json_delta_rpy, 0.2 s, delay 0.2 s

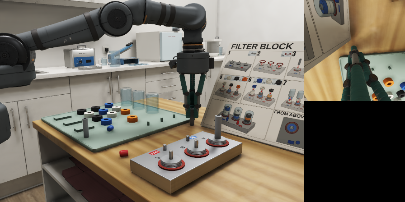R 665 -165 40, 0 0 -100, -76 -64 0, 13. Base. Camera 40 -687 267, 64 74 -22, 75 -66 -2

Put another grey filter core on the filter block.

{"arm": {"position": {"x": -11.1, "y": -10.0, "z": 25.8}, "grip": 0.07}}
